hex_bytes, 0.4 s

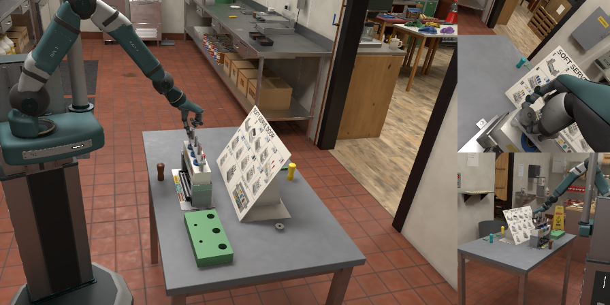R -96 661 1357, 1 100 1, 92 -2 39, 5, tips 2 30 124, 30 57 125, 6 43 73. Base. Camera 1714, 4 49 87, 100 -7 0

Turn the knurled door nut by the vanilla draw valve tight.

800800800800800800FFF8407ED7F27D881C7FE800800800800800800
